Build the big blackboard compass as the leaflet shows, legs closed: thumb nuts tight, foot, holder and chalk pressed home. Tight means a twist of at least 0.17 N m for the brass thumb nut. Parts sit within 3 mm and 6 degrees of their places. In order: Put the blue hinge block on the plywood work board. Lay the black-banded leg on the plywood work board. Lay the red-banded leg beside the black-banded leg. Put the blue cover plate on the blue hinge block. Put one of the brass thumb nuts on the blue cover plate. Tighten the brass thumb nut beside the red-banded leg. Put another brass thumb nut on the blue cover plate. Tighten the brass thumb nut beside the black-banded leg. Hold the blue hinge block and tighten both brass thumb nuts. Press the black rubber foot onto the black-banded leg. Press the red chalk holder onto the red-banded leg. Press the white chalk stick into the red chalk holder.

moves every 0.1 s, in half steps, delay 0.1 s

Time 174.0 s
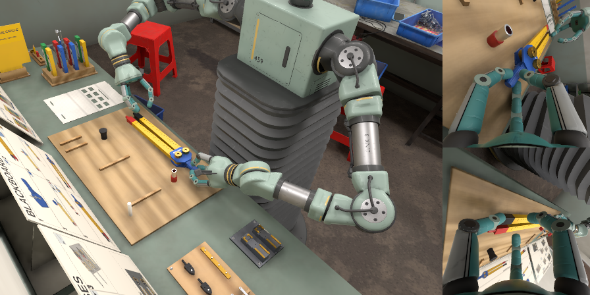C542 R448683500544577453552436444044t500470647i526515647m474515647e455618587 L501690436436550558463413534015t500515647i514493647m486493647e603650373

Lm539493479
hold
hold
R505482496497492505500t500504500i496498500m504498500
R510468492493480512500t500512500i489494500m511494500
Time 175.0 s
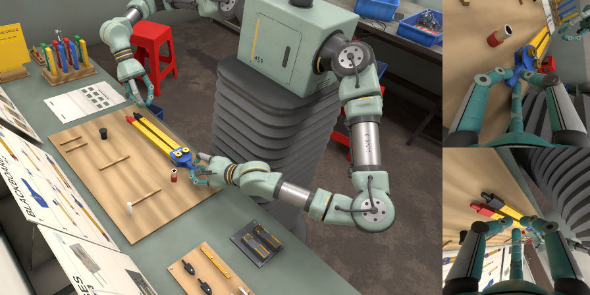C542 R452676495541580457582447480013t500485646i513507646m487507646e453618586 L501690436436550558463413534015t500515647i514493647m486493647e603650373

R536494461466406557500t500509497i489494495m511494495
R538496462469404553500t500514492i483490488m517490488 Lm540494478
R536496461470402552500t500498502i503502503m497502503
R536496461472402551500t500497502i502502502m498502502
R536496461473400549500
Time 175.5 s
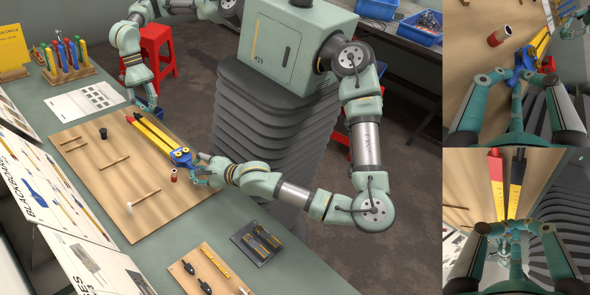C542 R459676487535587464585486550001t500490645i507504644m493503644e450623579 L501690436436550558463413534015t500515647i514493647m486493647e603650373

R538496462474398548500i499500500m501500500
R536496461476398546500t500506497i492495495m508495495
R536496461477396544500t500500501i500500501m500500501 Lm540494477
R536496461478396543500t500503499i495498498m505498498 Lm540495477
R537494464479394541500t500500501i499500500m501500500
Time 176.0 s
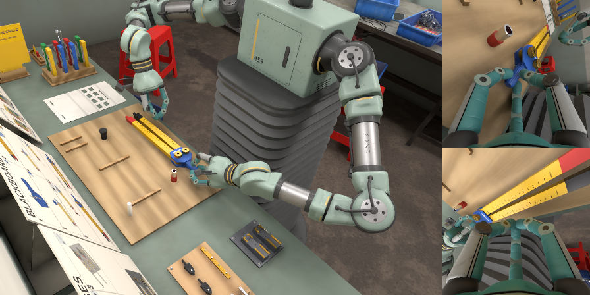C542 R466676479528592471528521594001t500490645i507504645m493504645e445627567 L501690436436550558463413534015t500515647i514493647m486493647e603650373

R537494464482394540500t500498501i503502501m497502501
R535496463483394539500i503502502m497502502 Li463506474
R536496461486392536500
R536496461487392535500
R536496461489390533500
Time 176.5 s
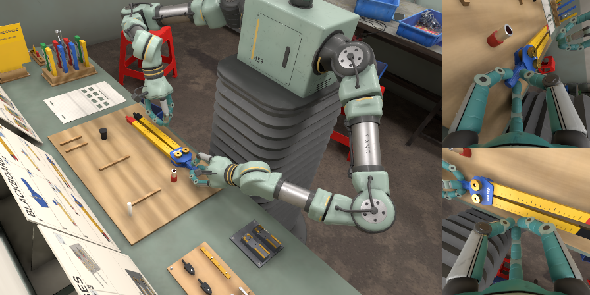C542 R474676471520596480442528576006t500489646i510505647m490505647e438627548 L501690436436550558463413534015t500515647i514493647m486493647e603650373

R538496462490390531500
R536496461491388530500 Lm541495476
R535496463495388527500
R535496463497388524500
R535496463498388522500 Li462506474
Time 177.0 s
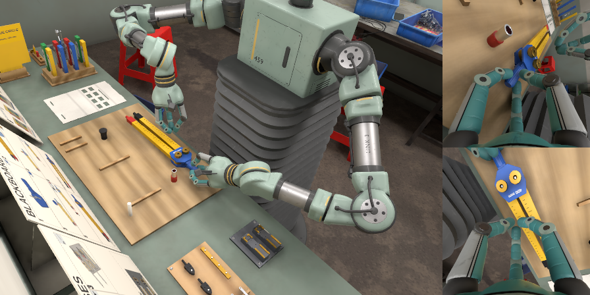C542 R480675464513598486402515516006t500488646i510505647m490505647e435622533 L501690436436550558463413534015t500515647i514493647m486493647e603650373

R537496464498388522500
R537496464499388521500 Lm541496476
R535496463503386518500
R535496463504386517500
R535498463505388515500
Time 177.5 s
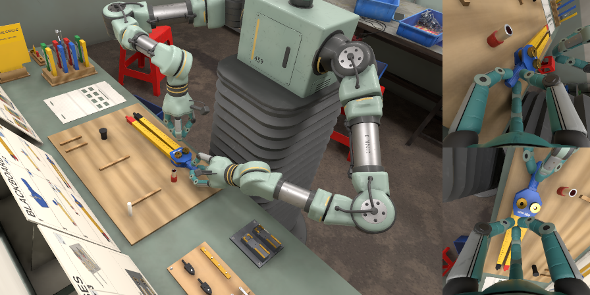C542 R487675456506600495421502439006t500488646i510505647m490505647e435613513 L501690436435550558463413534015t500515647i514493647m486493647e603650373

R532506468506404513500
R525516476505424510500
R514526485504454505500 Lm541496475
R506530494
R502522501500494500500
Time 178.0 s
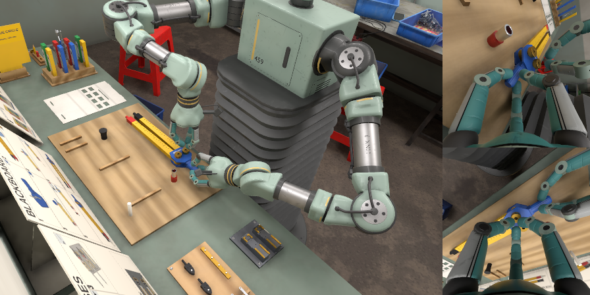C542 R492678450500600500467500405006t500488646i510505647m490505647e440605496 L501690436435550558463413533015t500515647i514493647m486493647e603650373

Li462505474
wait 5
R499498502
hold
Lm542497475
R501498503 Lm542497474
hold
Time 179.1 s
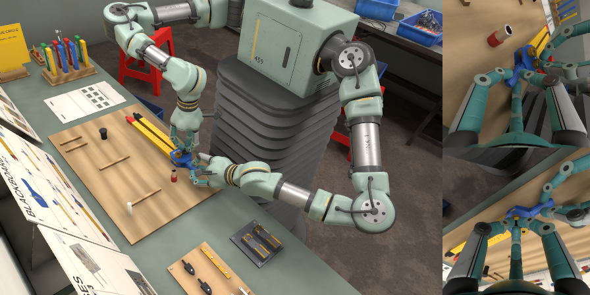C542 R492681451500600500468500405006t500488646i510505647m490505647e440607495 L501690436435550558463413534015t500515647i514493647m486493647e603650373

hold
R501508503
R500514504
R500516504500508500500
R500508504500520500500
R501508506500550500500i500501500m500501500e500530507
R501508506501580498500i500502500e501544510 Le496494495
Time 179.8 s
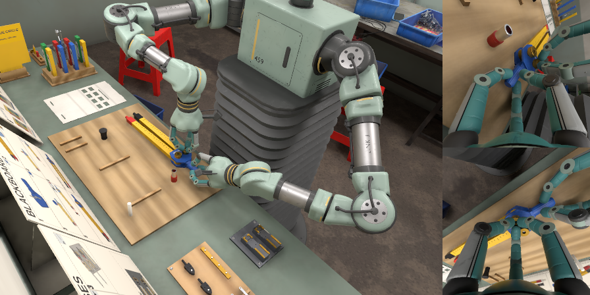C542 R492682450500600499463499407006t500488646i510504646m491505646e440609496 L501690436435550558463413534015t500515647i514493647m486493647e603650373

R500508504501610498500m499501500e503556514
R500508504501626498500m499501501e505560515
R501508503500636500500i500503501 Li461504474
R502506504500638500500
R502506504500638500500m498501502 Li461504473m542497473
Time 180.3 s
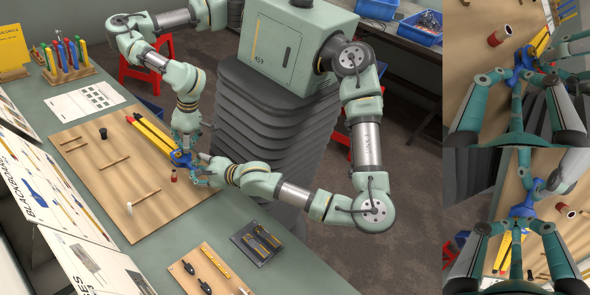C542 R492682451500600499412500453006t500488646i510504646m491506646e440617498 L501690436435550558463413534015t500515647i514492647m486493647e602649373

R501506503501638498500i499504502e510562514
R501508503501638498500
R501508503501638498500m497500502
R501508506500638500500e509538508
R501508506500638500500i501504501e506520506
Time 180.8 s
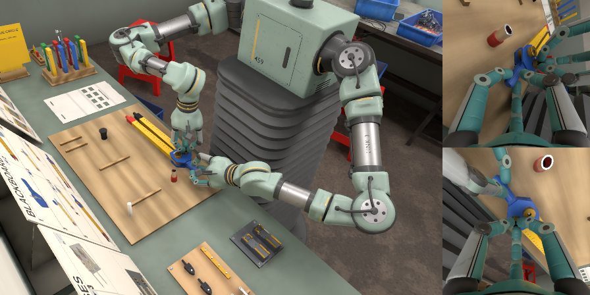C542 R492682451500600500412500547006t500488646i509505646m491506646e442628500 L501690436435550558463413534015t500515647i514492647m487493647e602650373

R502508504500638500500e503510502
R502508504500638500500i501505502m497500502e501506503
R501508503500638500500m496500502e502504501
R501508503500638500500e501506503
R501508503500638500500i502505502e502506501
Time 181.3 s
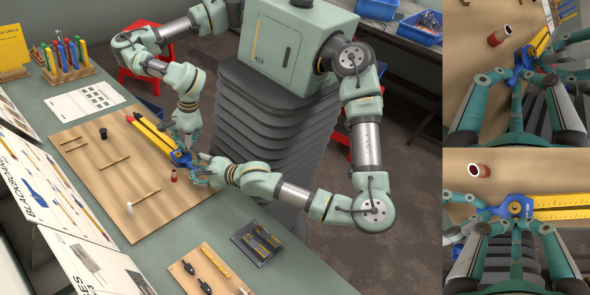C542 R492682451500600500500500600005t500488646i509505646m491506646e443630500 L501690436435550558463413534015t500515647i514492647m487493647e602649373

R501508503500638500500e501508503
R501508503500638500500e501506503
R501508503500638500500i503506502m496499502e500508504
R501508503500638500500e501508503
R501508503500638500500m495499502e501506503
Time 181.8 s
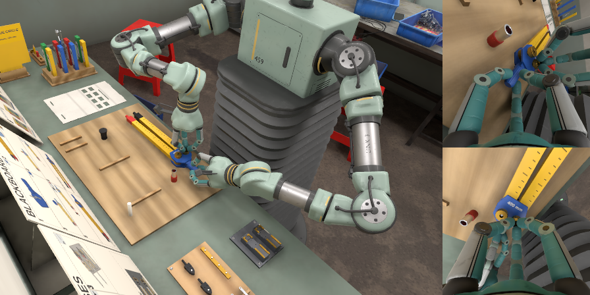C542 R492682451500600500583500556006t500488646i509505646m491507646e443630500 L501690436435550558463413534015t500515647i514492647m487493647e602650373

R501508503500638500500i504506502m495498502e501506503
R499508502500640500500i501500500e501504503
R497508501500640500500i499496499m493497503e501506503
R497508501500640500500e502510504
R496506502500638500500m491496503e508526505
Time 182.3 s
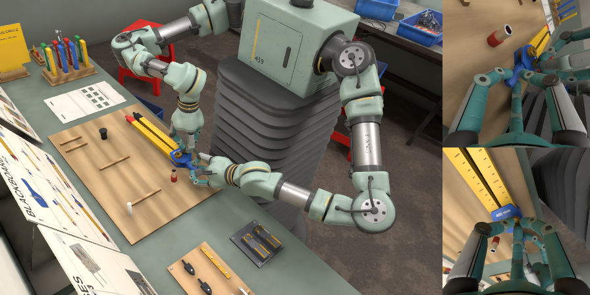C542 R492682451500600499592500462007t500488646i511508647m494508645e443630501 L501690436435550558464413534015t500515647i514492647m487493647e602650373

R498506503500632500500m489496504
R498506503501594498500i499499499m488496504
R498506503503552499500
Rm487496504 Li460503473
R497506505502506501500
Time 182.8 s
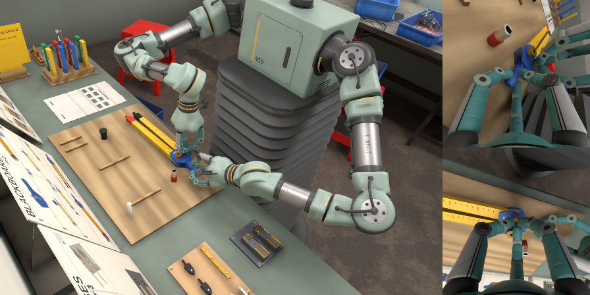C542 R492682450500600499547499412005t500488646i510506647m493506645e445635501 L501690436435550558464413534015t500515647i514492647m487493647e602650373

Rm487497504
Rm486498504
Lm542498472
R500502504m486499504
R500492504500496500500m487500505
R498484503500480500500m487500505
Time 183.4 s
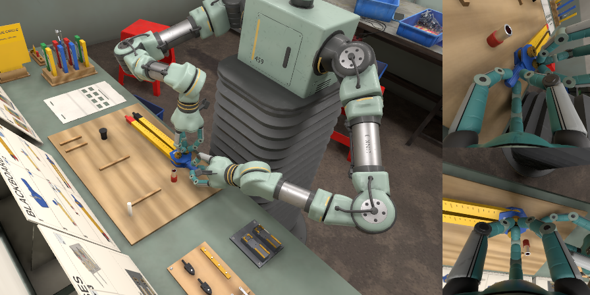C542 R492682451500600499545499411006t500488646i510506646m491504646e445635501 L501690436435550558464413534015t500515647i514492647m486493647e602650373

R496484502500450500500m489502504
R496486500502422501500m501502500
R498492499502404501500m507502498
R498494496500396500500m510501497
R498498496500392500500
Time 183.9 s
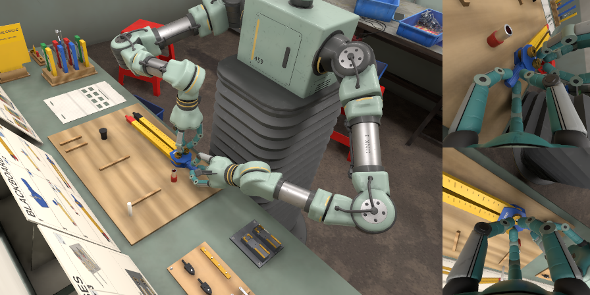C542 R491680451500600500579500438010t500488646i510506646m484505649e442628500 L501690436435550558464413534015t500515647i514492647m486493647e602650373

R497498498500390500500
R497498498500390500500m502500499
R497496498500390500500
R497498498500390500500
R497498498500390500500
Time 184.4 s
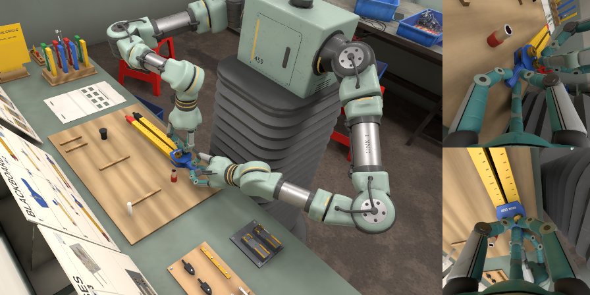C542 R490680450500600500599500512007t500488646i510506646m490506647e440619499 L501690436435550558464413534015t500515647i514492647m486493647e602650373

R497498498500390500500
R498496496500390500500
R497496498500390500500
R498498499500390500500
R497498498500390500500
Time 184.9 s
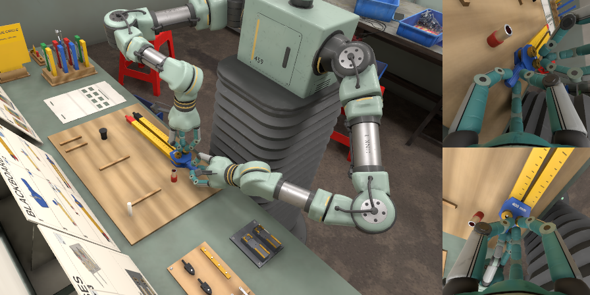C542 R490680449500600500561500579007t500488646i510506646m490506647e440610497 L501690436435550558464413534015t500515647i514492647m486493647e602650373

R497498498500390500500
R497498498500390500500
R497498498500390500500
R498498496500390500500
R498496496500390500500
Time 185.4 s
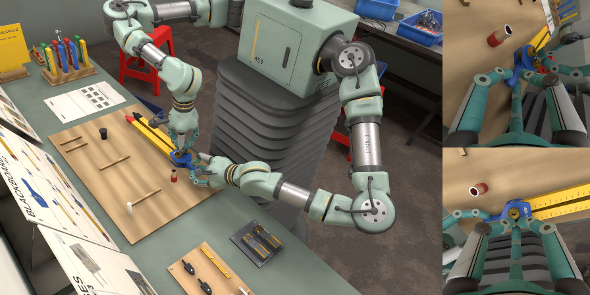C542 R489680448500600500486500599007t500488646i510506646m490506647e440602495 L501690436435550558464413534015t500515647i514492647m486493647e602650373

R497498498500392500500
R497496498500392500500
R497498498500390500500
R497498498500390500500
R497498498500390500500
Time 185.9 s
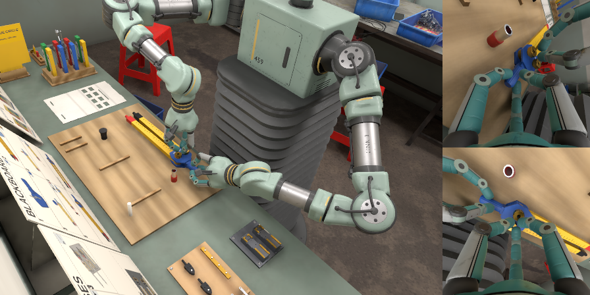C542 R488680447500600500420500560007t500488646i510506646m490506647e441594492 L501690436435550558464413534015t500515647i514492647m486493647e602650373

R497498498500390500500
R497496498500390500500
R497498498500390500500
R497498498500390500500
R498498496500390500500
